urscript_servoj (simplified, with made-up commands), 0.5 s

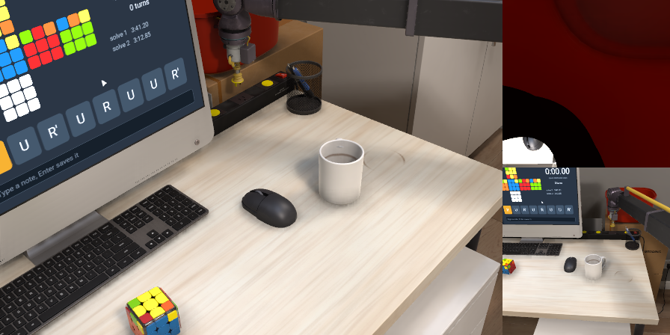R joints -25 90 232 232 0 -90 12, 908 398 82, 0 0 -100, 22 -98 0, 0. Torso joints 519. Camera 51 1211 698, 58 -57 -59, -72 -69 -5
servoj([-0.4341, 1.5659, 0.232, 0.232, 0.0002, -1.5623, 0.2111])
rq_move(255)
set_torso([0.519])

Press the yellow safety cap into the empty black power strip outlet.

servoj([-0.4353, 1.5612, 0.232, 0.233, -0.0001, -1.5597, 0.2123])
